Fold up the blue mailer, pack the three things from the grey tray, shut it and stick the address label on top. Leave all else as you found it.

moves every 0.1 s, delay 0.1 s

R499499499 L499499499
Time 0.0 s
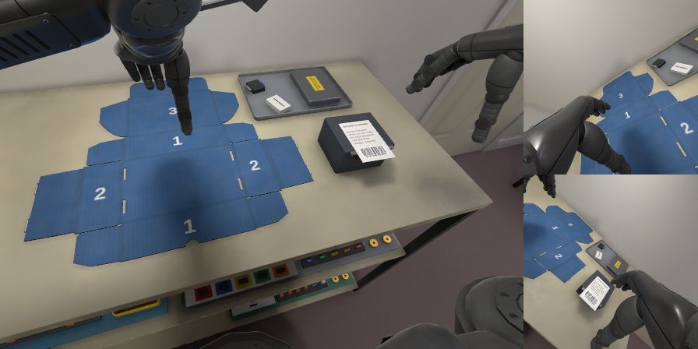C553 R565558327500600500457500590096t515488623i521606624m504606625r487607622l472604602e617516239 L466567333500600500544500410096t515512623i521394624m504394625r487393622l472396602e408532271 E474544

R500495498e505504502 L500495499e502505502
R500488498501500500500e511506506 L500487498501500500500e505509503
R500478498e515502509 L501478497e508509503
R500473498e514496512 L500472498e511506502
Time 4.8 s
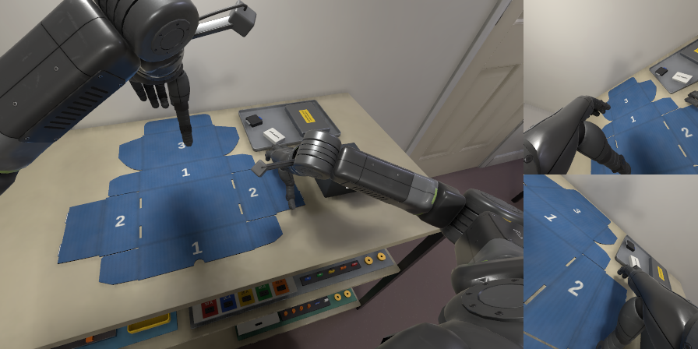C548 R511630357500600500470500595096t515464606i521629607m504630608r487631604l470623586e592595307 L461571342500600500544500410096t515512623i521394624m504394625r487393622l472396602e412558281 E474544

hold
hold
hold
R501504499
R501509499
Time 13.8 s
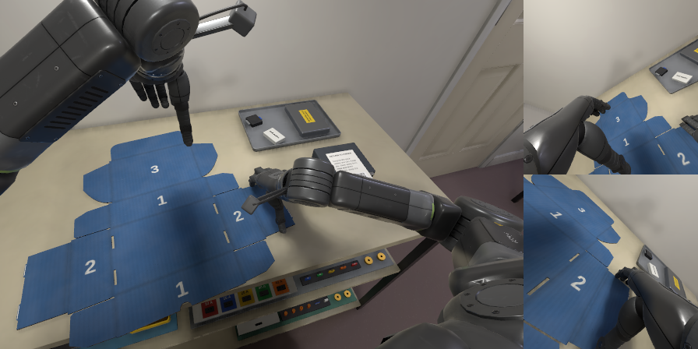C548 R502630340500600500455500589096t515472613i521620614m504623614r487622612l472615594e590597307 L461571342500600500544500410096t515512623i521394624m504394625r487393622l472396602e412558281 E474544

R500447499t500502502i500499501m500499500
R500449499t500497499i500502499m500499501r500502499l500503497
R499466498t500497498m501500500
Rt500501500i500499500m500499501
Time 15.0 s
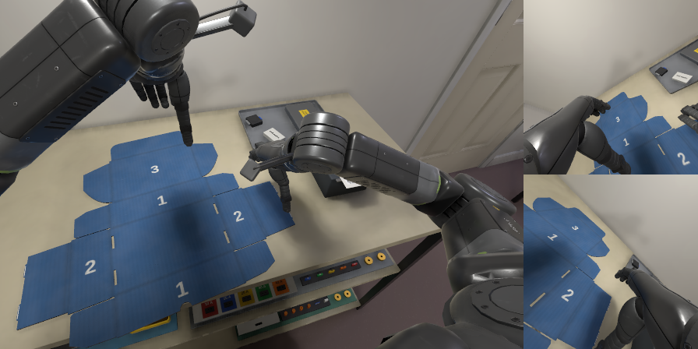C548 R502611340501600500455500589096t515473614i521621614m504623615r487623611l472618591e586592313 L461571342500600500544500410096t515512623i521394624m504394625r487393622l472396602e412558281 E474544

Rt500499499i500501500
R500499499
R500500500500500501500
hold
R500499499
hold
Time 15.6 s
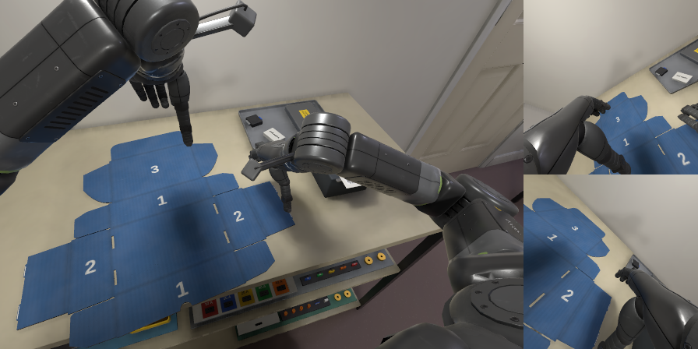C548 R502612340500600500455500589096t514472614i521622614m504622615r487623611l472618591e587592313 L461571342500600500544500410096t515512623i521394624m504394625r487393622l472396602e412558281 E474544

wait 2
E513498
E534495
E552493
E553493
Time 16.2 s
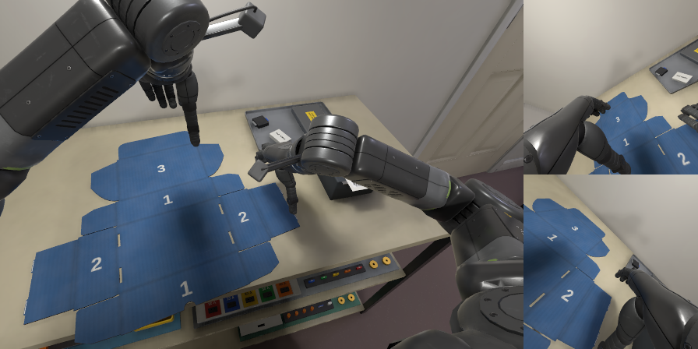C548 R511612339500600500462500592096t514472614i521622614m504622615r487623611l472618591e593592305 L470571344500600500537500407096t515512623i521394624m504394625r487393622l472396602e417558287 E478543

hold
hold
hold
hold
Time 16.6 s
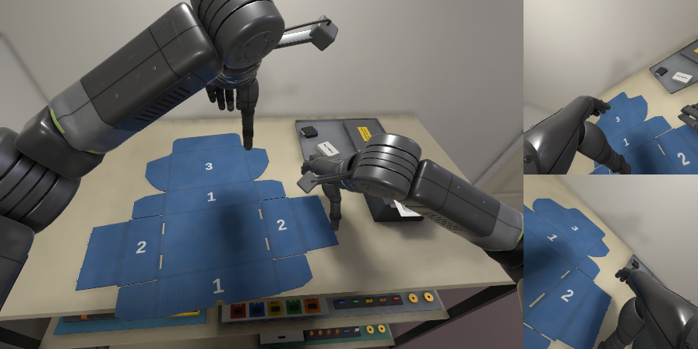C547 R527612335500600500476500597096t514472614i521622614m504622615r487623611l472618591e603593289 L487571346500600500522500402096t515512623i521394624m504394625r487393622l472396602e426558298 E487542

hold
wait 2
B498499499
B489495497
B475488493
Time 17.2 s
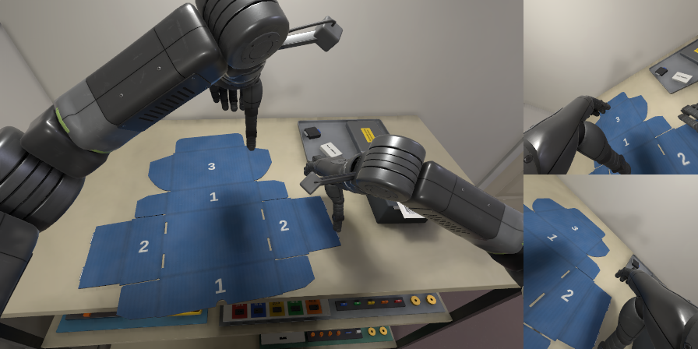C547 R528612335500600500477500597096t514472614i521622614m504622615r487623611l472618591e605593287 L488571346500600500522500402096t515512623i521394624m504394625r487393622l472396602e428558297 E487542

B464482490
B462482490
B469485492
B485493496
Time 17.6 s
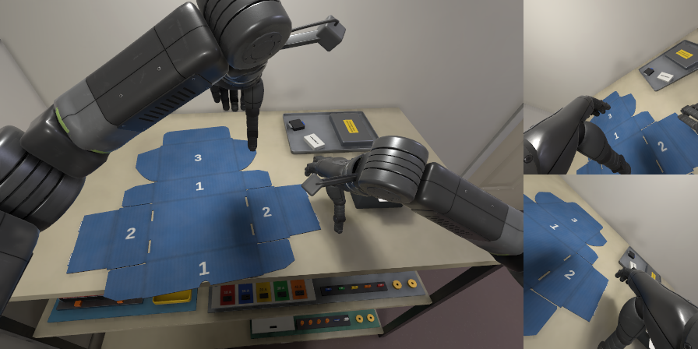C547 R528611335499600501477499597096t514472614i521622614m504622615r487623611l472618591e604593288 L488570345500600500522500402096t515512623i521394624m504394625r487393622l472396602e427558298 E487542

R493501505499500499500
hold
hold
hold
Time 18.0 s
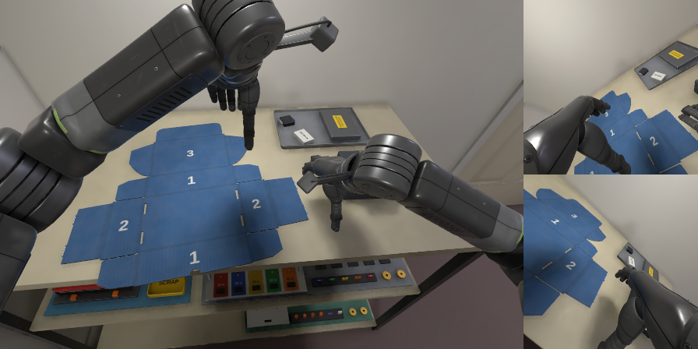C547 R527612335500600500477500597096t514472614i521622614m504622615r487623611l472618591e603593289 L487571347500600499522499402096t515512623i521394624m504394625r487393622l472396602e426559298 E487542

hold
hold
hold
hold
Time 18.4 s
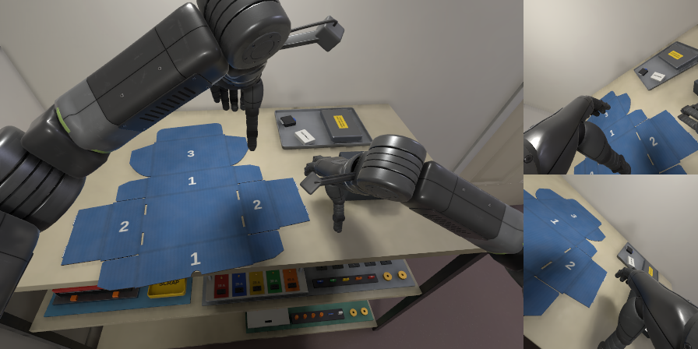C547 R528612335500600500477500597096t514472614i521622614m504622615r487623611l472618591e603593289 L488571346500600500522500402096t515512623i521394624m504394625r487393622l472396602e426558298 E487542

hold
hold
hold
Rt501500500i499498501m500496501r500499500
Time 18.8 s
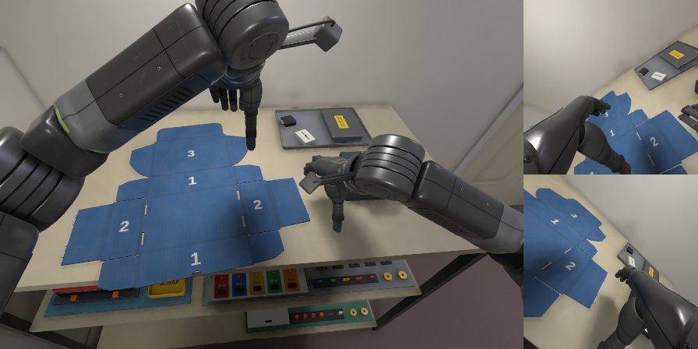C547 R528612335500600500477500597096t514472614i521622614m504622615r487623611l472618591e604593289 L488571346500600500522500402096t515512623i521394624m504394625r487393622l472396602e426558298 E487542

Rt502504504i497494505m500470503r500485505l500498502
Rt501509506i496490507m501437488r500444500l501472514
Rt500513507i495488507m502434468r502426476l505434504
Rt499512506m502455459r503439453l507427473
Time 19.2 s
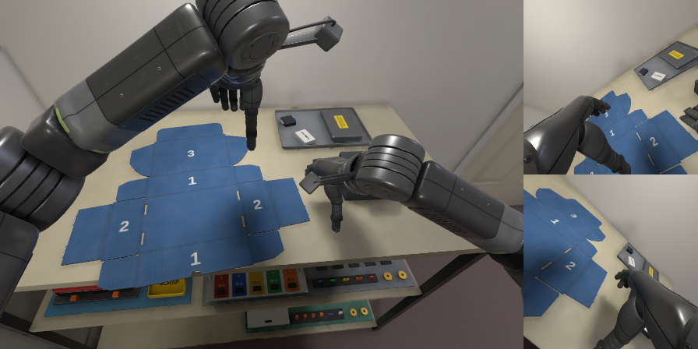C547 R528612335500600500477500597096t516476617i518617618m504589617r487601617l472611597e603593289 L488571346500600500522500402096t515512623i521394624m504394625r487393622l472396602e426558298 E487542

Ri499493503r503472460l506453455
Ri500496502l502486466
Rm500498495l501499489
Rr500500498l501500498
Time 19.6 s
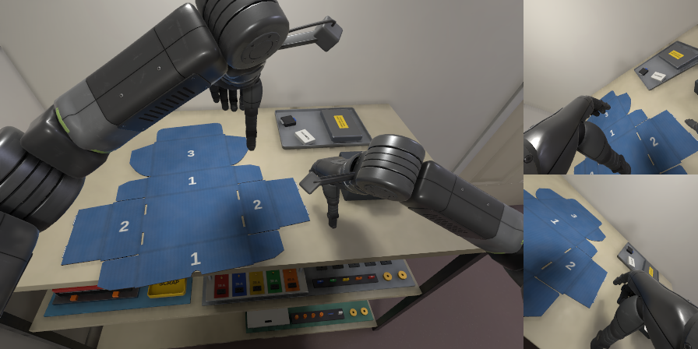C547 R528612335500600500477500597073t515487623i515606623m506544576r490540571l478539563e603593289 L488571346500600500522500402096t515512623i521394624m504394625r487393622l472396602e426558298 E487542

Rr500500498l501500498
Rr500500498l500501497 Li498500500m500512501r500507501l500501501
Rr500500498l500500498 Li496500500m500543488r500533498l502518507
Rr500500498l500500499 Li495500500m501558464r502561474l505549500
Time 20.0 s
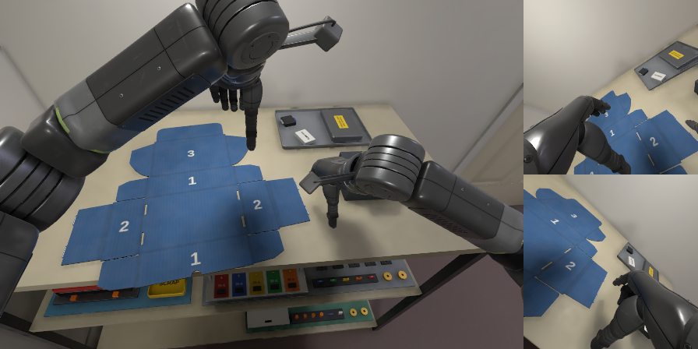C547 R528612335500600500477500597072t515488623i515606624m506543574r490540568l479539560e603593289 L488571346500600500522500402096t515512623i520394624m504401626r488398622l472397603e426558298 E487542

Rr500500498 Lm502544455r502555453l507562474
Li498500500m502520466r504530452l505543454
Lm501505485r502507473
Lm501502493l501500480
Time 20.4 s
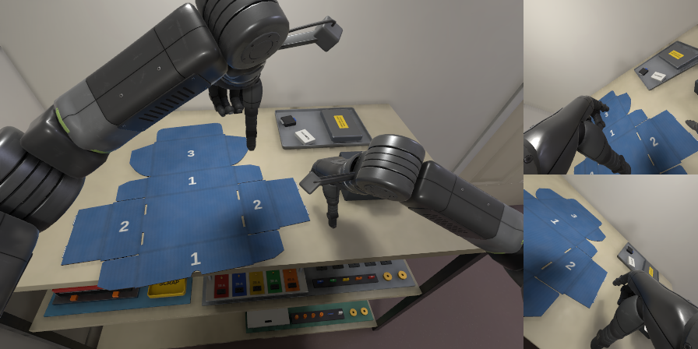C547 R528612335500600500477500597072t515488623i515606624m506543574r490540567l479539560e603593289 L488571346500600500522500402072t515512623i516395624m506456580r490460574l478462572e426558298 E487542

Lm500500495r500500495
R496500497501495500500t500505501i499496501 L494504497500506500500r500499496l501500496e488501498
R490501494501484502500t500510502i499490502 L483515493500517500500l500500498e462502492
R484503491502475503500t500512501i500489501 L473525490500527500500e446512485
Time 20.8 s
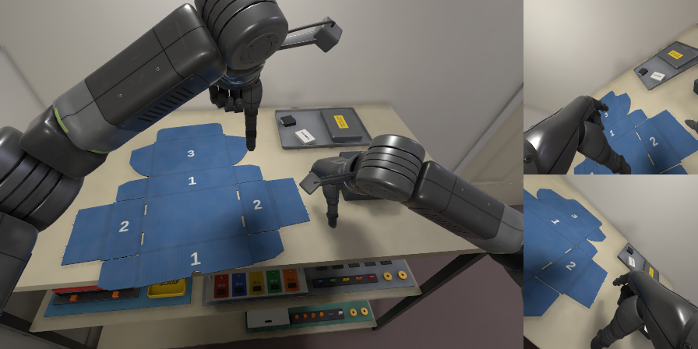C547 R527612335500600501472499596067t515491624i515603625m506543574r490540566l479539560e604592288 L486572346500600500516500401072t515512623i515394624m506456574r490460567l479461560e420559297 E487542

R482503490503471503500t500511499i500487497 L469529488500531499500e443522479
R481503490503471503500t500510494i500489492 L470530487500533499500
R483504490502471504500t500511488i500488485 L471530488500533500500
R483504490502471504500t501512484i501491485 L471529489500532500500
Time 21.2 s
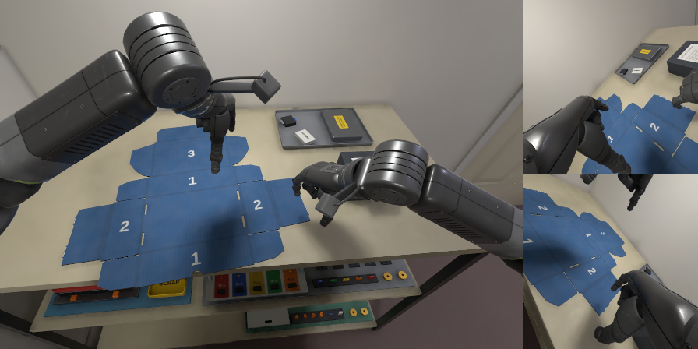C547 R521614332496600503441495581046t515504623i515587622m506543574r490540566l479539560e608591285 L477583342500600500479500402072t515512623i515394624m506456574r490460567l479461559e404566290 E487542

R483503491503471504500t500505491i500497493 L471529489500531500500
R482503491503471503500t500502496i500501500 L471529488500532500500
R482504490502471503500t500505498i501496500m500500499r500501499l500500499 L471529488500532500500
R482504490502471503500t500501498i500498497m500501500l501500500 L471529489500532499500
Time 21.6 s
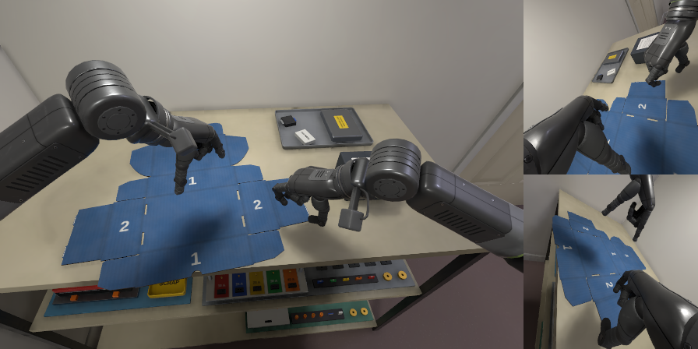C547 R513616328489599503412489546032t516514610i515580610m506543574r490540566l479539560e607591285 L464597337499600500434500425072t515512623i515394624m506456574r490460567l479461559e387577276 E487542

R483505491503471504500t500503500i501496499r500500499l500500499 L471529489500532500500
R484510491503473503500t501510498i502490496m500500498r500500498l500501498 L471529488500532500500
R486518492502475503500t500500499i500501500m500500501r500500501l500500501 L471530488500533500500
R489525494501481502500r500500501l500500501 L475530491500527500500
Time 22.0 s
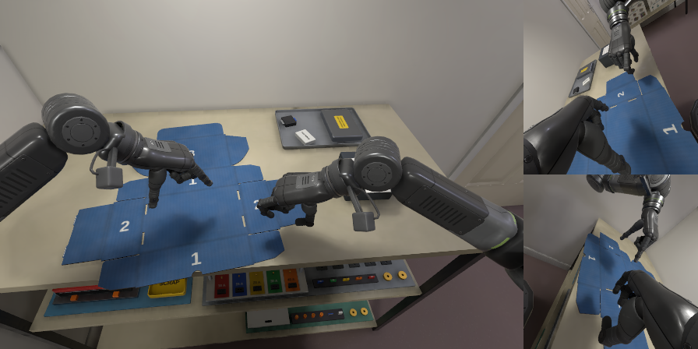C547 R506619324484599501402484509021t516522608i517571607m506544573r490540565l479539558e602595289 L452609333500600500408500460072t515512623i515394624m506456574r490460567l479461559e381583268 E487542

R494528497501490501500 L487531495500515500500
R498525498 L496533497
R501514499 L500533498
L500529499
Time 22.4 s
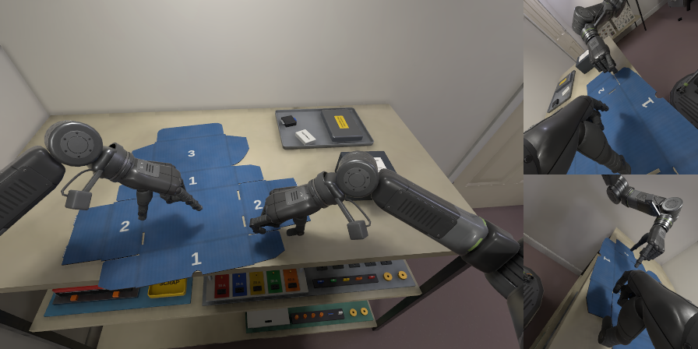C547 R504630323483598499402483495029t516517607i516577608m506544575r490540566l478539559e600599287 L447622331500600499402500479072t515512623i515394624m506456574r490460567l479461559e382589265 E487542

Rt500499500 L500524499
L500518500
L500515500
L500512499
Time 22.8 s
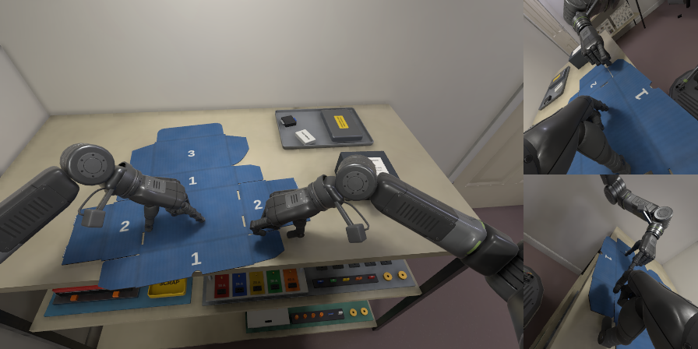C547 R504630323483599500402483496030t516516607i516577608m506544575r490540566l478539559e601599287 L447631331500600500402500478073t515513623i516394624m506456574r490460567l479461559e383592264 E487542

hold
R499500500 Lt500498501
Lt500497501
hold
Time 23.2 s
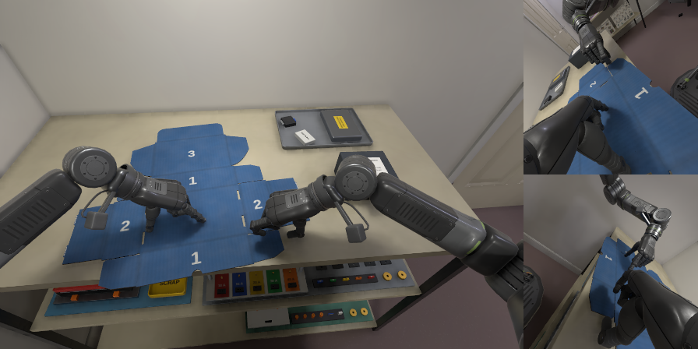C547 R504630324483598500402483496030t516516607i516577608m506544575r490540566l478539559e600599288 L447632332500600501402501478074t515514622i515395624m506456574r490460567l479461559e383592265 E487542

Lt500496501
hold
R500499501
R500499502 Lt500495502
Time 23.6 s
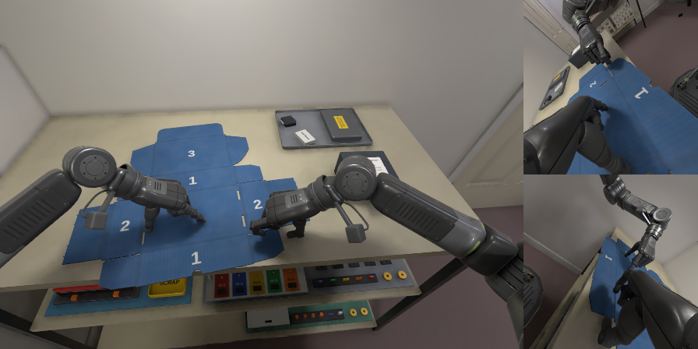C547 R504630324483598500402483496030t516516607i516577608m506544575r490540566l478539559e600599288 L447632332500600500402500478074t515514622i515394624m506456574r490460567l479461559e383592265 E487542

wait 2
Lt500494502
hold
R499500500
R498506500500500498500 Lt500494502
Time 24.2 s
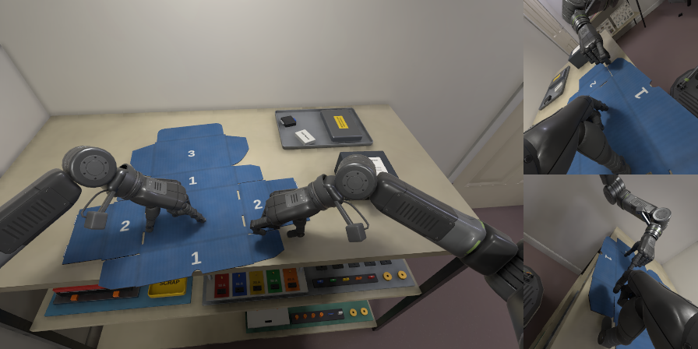C547 R504630324483598500402483496030t516516607i516577608m506544575r490540566l478539559e600599288 L447632332500600500402500478073t515513623i515394624m506456574r490460567l479461559e383592265 E487542

R495513501499500497500
R494514501499500496500 Lt501493502
R495510501500500497500
R494504499
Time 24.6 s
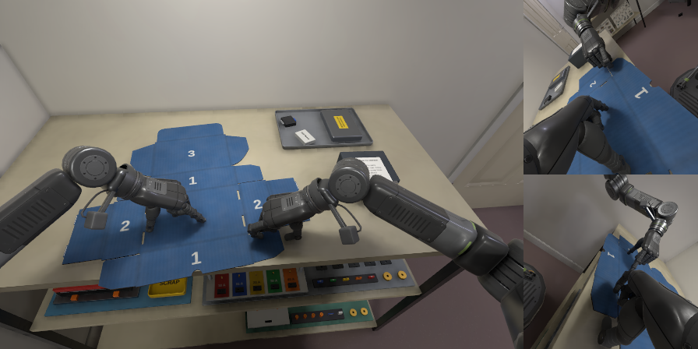C547 R502634324487599499401487496030t516516607i516577608m506544575r490540566l478539559e598601289 L447632332500600500402500478073t515513623i515394624m506456574r490460567l479461559e383592265 E487542

R493503498500500499500
R491503498
R492502499500500501500
R493501499499500505500 Li500501500
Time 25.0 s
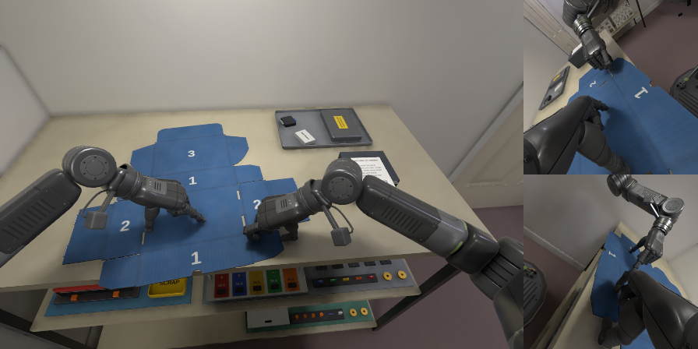C547 R500634324489599500401489496031t515515607i516577608m506544575r490540566l478539559e596602291 L447632332500600501402500478073t515513623i515394624m506456574r490460567l479461559e383592265 E487542

R495500499499500510500t501502499 Lt501492502
R496498499499500514500t501504499
R497495499499500516500 Li500501501
R498493499499500516500t501505498 Lt501491503
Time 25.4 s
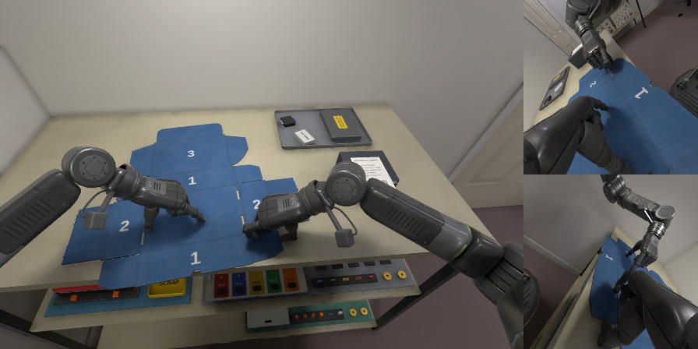C547 R500633324476597499403476496032t516513608i516577608m506544575r490540566l478539559e599603286 L447632332500600501402500478074t515514622i515394623m506456574r490460567l479461559e382592265 E487542

R497490499499500517500t501506498 Lt501490503i500502501
R496485499499500517500 Lt501490503
R495482499499500516500t500505498 Lt501489503
R491478499499500513500t499505498 Lt502489503i500501500
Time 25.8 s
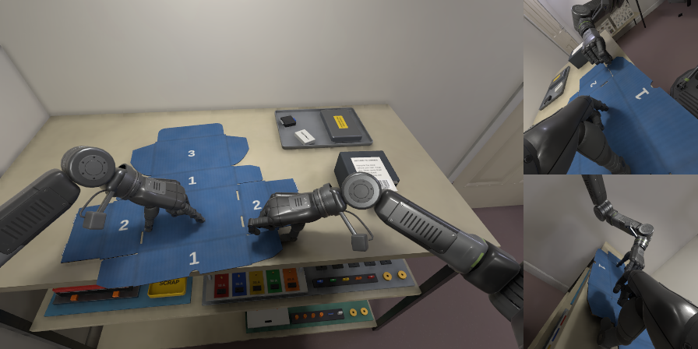C547 R499628323456590498410456496030t517515607i516577608m506544575r490540566l478539559e601605280 L447632332500600501402500479074t514514622i515395624m506456574r490460567l479461559e382592265 E487542

R485476498499500510500
R477478496
R471483494499500501500 Lt503490502
R465491494500500497500t498500500 Lt503491502
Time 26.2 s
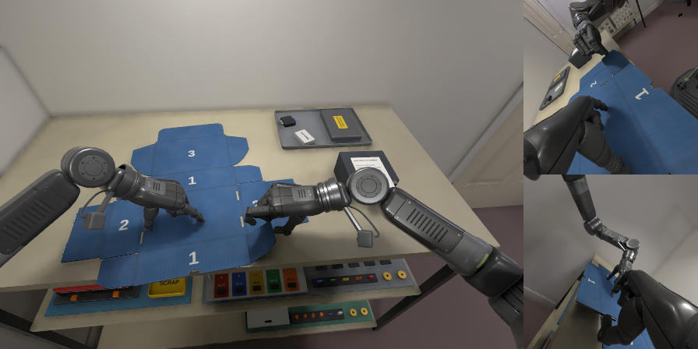C547 R494618322447585498416447496025t517520605i516577608m506544575r490540566l478539559e599606283 L447632332500600501402501478074t514514622i515394623m506456574r490460567l479461559e382592265 E487542

R462499493500500494500t499498501
R462510494500500491500t499495502 Lt503493502i501504501
R464517494500500490500t499494502 Lt503494501i501506502
R469518494501500488500t500496501 Lt503495501i501508502
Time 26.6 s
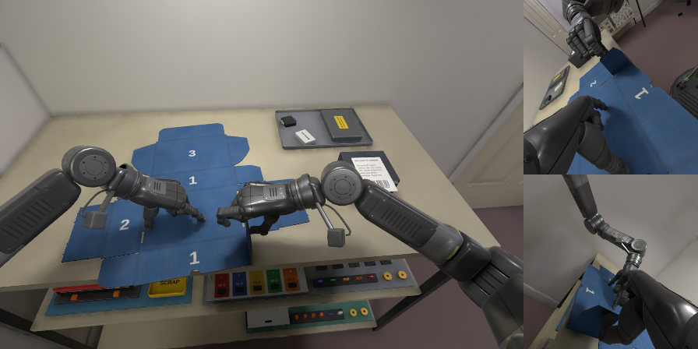C547 R481619319456590498410456496027t515518606i516577608m506544575r490540566l478539559e589607292 L447632332500600501402500479074t514513622i515393623m506456574r490460567l479461559e383592265 E487542

R474521495501500487500 Lt503495501i500510503
R481522496501500487500t500498500 Li500511503
R486522497500501488500 Li500513504
R492517498500501491500t500499500 Li500514504
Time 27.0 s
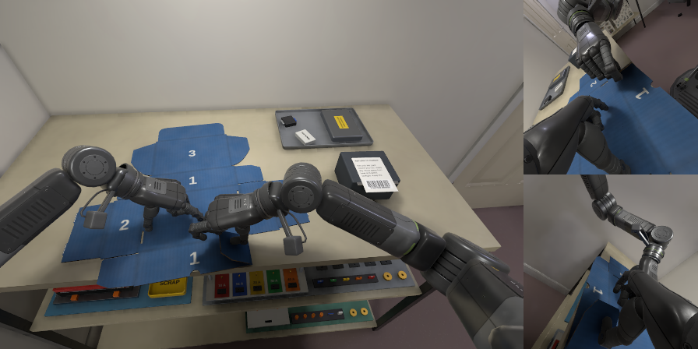C547 R472628317472596499404472495030t515516607i516577608m506544575r490540566l478539559e578609298 L447632332500600501402500479074t515514622i516394623m506456574r490460567l479461559e383592265 E487542

R496509499500500495500 Lt503493502i500515504
R501483501
R506456503500500499500t501500500
R514445513
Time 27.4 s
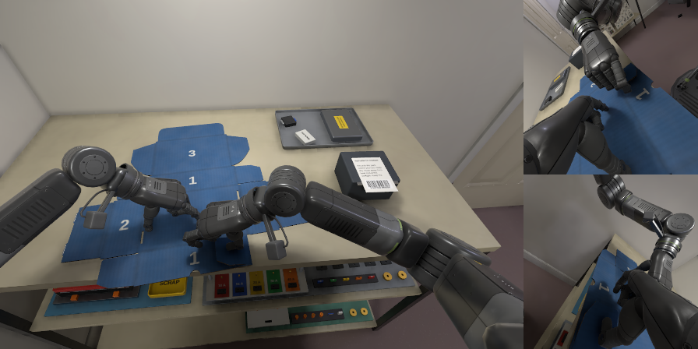C547 R471627317479598499402479496031t515515607i516577608m506544575r490540566l478539559e575606301 L447631332501600501402501479074t515515622i515396624m506456574r490460567l479461559e383592265 E487542

R521452525500500499500t501501500
R530469539500500498500t500501500 Lt502493502
R534485549500500498500
R533498556500500498500
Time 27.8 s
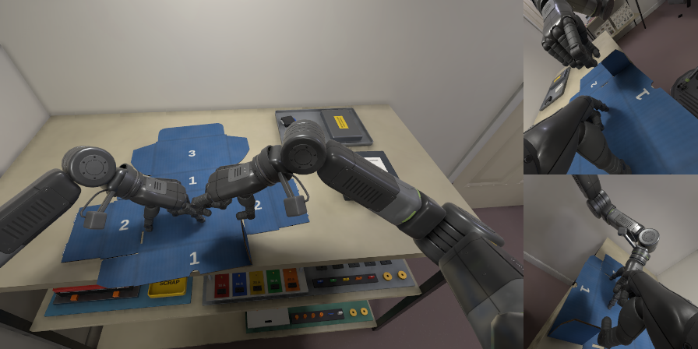C547 R480610328481598499402481496030t516516607i516577608m506544575r490540566l478539559e580596306 L448631332501600501402501479073t515515622i515396624m506456574r490460567l479461559e383592265 E487542

R527505558
R518512561500501499500
R509518561
R504521561500502499500
